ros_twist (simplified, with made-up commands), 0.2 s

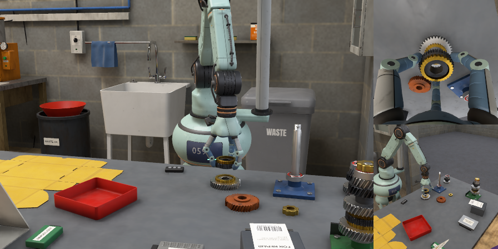R 391 136 78, -1 -1 -100, -34 94 0, 63, tips 0 -38 146, 34 21 146, -34 21 146. Base. Camera 1669 333 487, -95 -24 -22, -24 97 -1

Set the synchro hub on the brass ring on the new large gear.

twist: {linear: {x: -0.001, y: -0.005, z: -0.100}, angular: {x: 0.00, y: 0.00, z: 0.00}}
gripper: {position: 0.048}
thumb: {thumb_x: 0.000, thumb_y: 0.000, thumb_z: 0.000}
index: {index_x: 0.000, index_y: 0.000, index_z: 0.000}
middle: {middle_x: 0.000, middle_y: 0.000, middle_z: 0.000}
cmd_vel: {linear: {x: 0.000, y: 0.000}, angular: {z: 0.00}}
